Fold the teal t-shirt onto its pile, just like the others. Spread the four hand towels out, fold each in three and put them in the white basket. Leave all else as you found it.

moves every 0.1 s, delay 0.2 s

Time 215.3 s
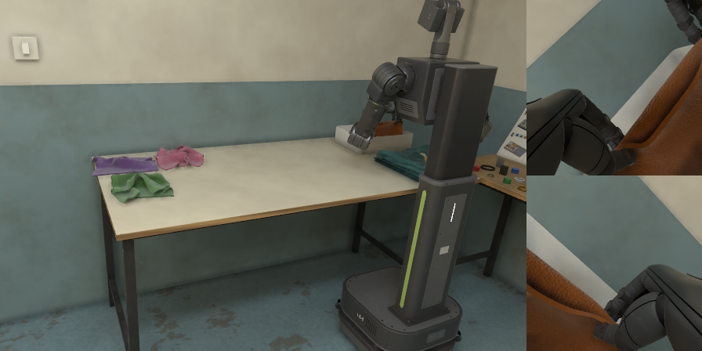C521 R682626811485594531459466585006t516525605i518543606m507542608r489539603l477540592e753613730 L644626793496593536513536408005t517477604i517459605m507460607r489462603l476461592e611619694

hold
R499503502 L499502502499499500500
R499506505499500500500 L498505505498498500500e497495509
R497509510498500499500 L497508510497497500500e493491516
R496511513497500499500 L496511513496497500500e490487520
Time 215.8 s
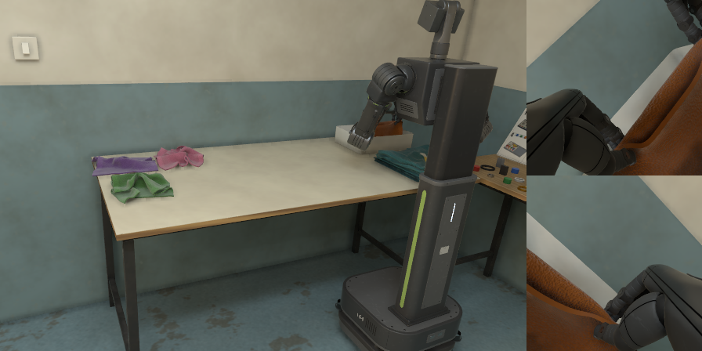C521 R682627812485594531459466585006t516525605i518543606m507542608r489539603l477540592e753613730 L644627793496593535513536407005t517477604i517459605m507460607r489462603l476461592e611618695

R494513516496500498500 L495512516495496500500e490484523
R494514517496500498500 L494513517495496500500e491482524
R492515519496500498500 L492514518495496500500e492481524
R491515520496500498500 L491515520495496500500e493479524
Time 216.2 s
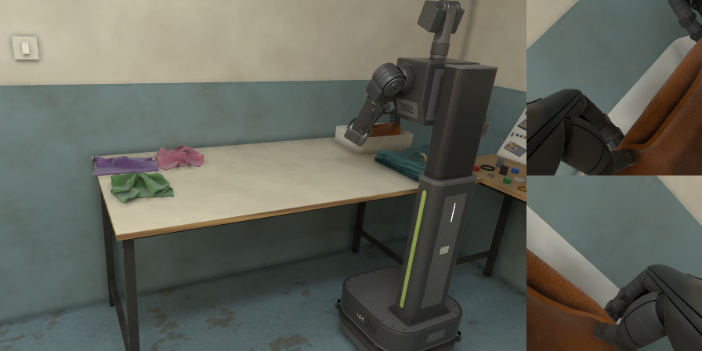C521 R681631817487596527459470586006t516524605i518543606m507542608r489539603l477540592e750613734 L643631798494595530517531406005t517478604i517459605m507460607r489462603l476461592e608614701

R490516521496500498500 L490516521494496500500e495478525
R490516522496500498500 L489516522494496500500e497477525
R490517521496500498500 L489517521495496500500e499477524
R490517520497500498500 L489517520495496499500e501477522
